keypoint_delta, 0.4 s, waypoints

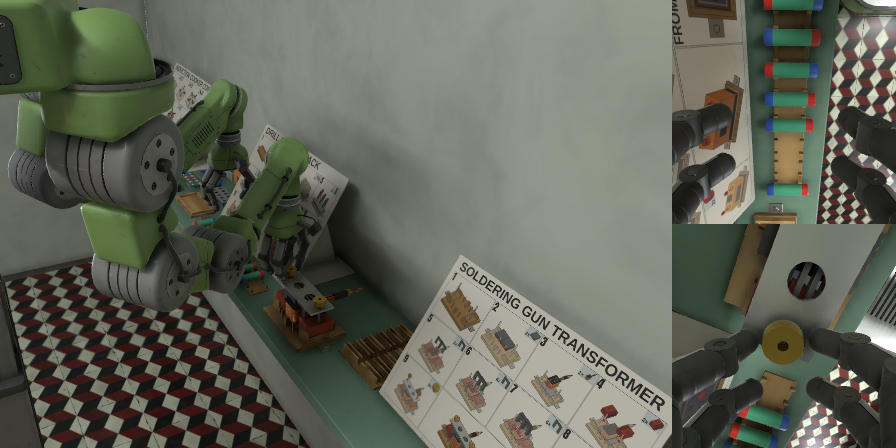R -74 684 1082, 0 100 0, -55 0 -83, 30, tips 19 -23 146, 18 23 147, -18 23 147, -18 -23 146. L -225 633 1294, 0 100 0, -86 0 -52, 66, tips 18 41 146, 18 -41 146, -18 -41 146, -18 41 147. Base. Camera 787, 3 47 88, 100 -6 0

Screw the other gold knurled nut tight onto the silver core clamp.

R499500484455500501543500499i500500499m500500500r500500500 L500500500496500498504500502t500500500i500499500m500500500r500500500 B500500500
